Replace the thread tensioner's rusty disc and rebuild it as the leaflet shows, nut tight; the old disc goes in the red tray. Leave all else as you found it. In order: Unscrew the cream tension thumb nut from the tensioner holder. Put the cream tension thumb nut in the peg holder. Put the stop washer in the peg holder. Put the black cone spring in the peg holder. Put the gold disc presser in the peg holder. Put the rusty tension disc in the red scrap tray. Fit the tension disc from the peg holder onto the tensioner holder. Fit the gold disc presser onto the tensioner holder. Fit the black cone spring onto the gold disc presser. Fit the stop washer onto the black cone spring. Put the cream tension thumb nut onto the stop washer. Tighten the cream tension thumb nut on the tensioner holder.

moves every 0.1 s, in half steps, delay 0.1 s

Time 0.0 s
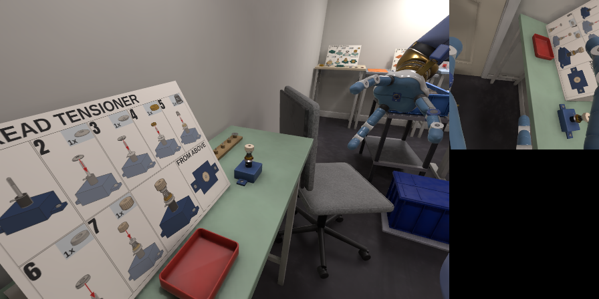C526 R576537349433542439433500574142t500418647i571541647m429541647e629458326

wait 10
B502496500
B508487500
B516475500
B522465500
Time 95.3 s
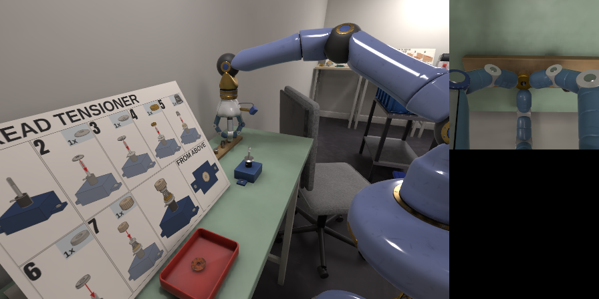C526 R508582441500600500416500445015t500484632i513507632m487507632e582504412

R500478500
R501474497
R502468492t500501499i497499498m502499499
R506462477
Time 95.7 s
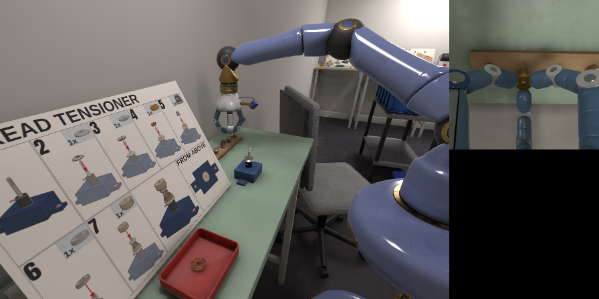C526 R509576440500600500416500445015t500483632i513507632m487507632e582502411

R510456457e522466490
R517454434e531456485
R522458416t500502499i497498498e535446477
R523466404m503498498e533446474
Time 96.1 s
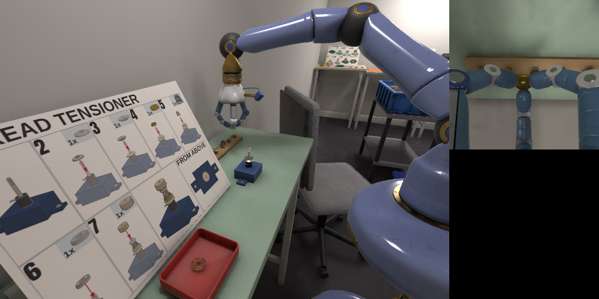C526 R511567429500600501416500445015t500483632i513508632m487507632e587494408

R525474400e529448471
R524482398i496497498e525454469
R524490398e521460470
R523498404t500503498e515466471
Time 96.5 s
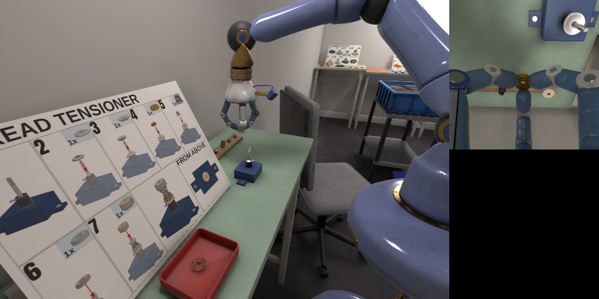C526 R516562406500600501416501445015t500483632i513507632m487507632e594482401

R522506416e510474475
R516510440e505484485
R508512464e499494496
R504512483t500502498i497498497m503499498
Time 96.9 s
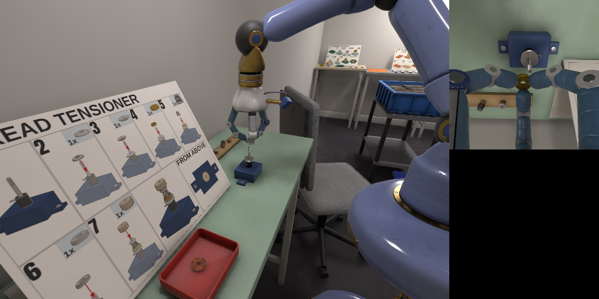C526 R520563390500600501416501445015t500483632i513507632m487507632e597475396

R501510494t500502499i498498498m502499499
hold
hold
hold
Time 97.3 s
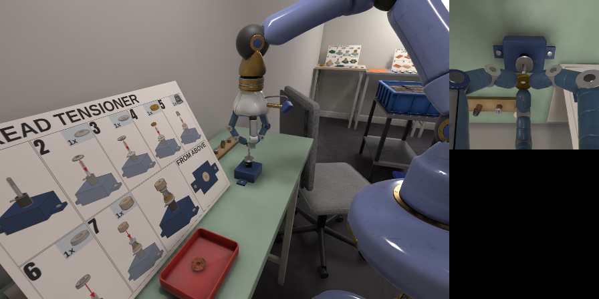C526 R520565389500600500416500445015t500483632i513507632m487507632e596475396

R500500500
R499502498
R498504497
R499506498
R500508500
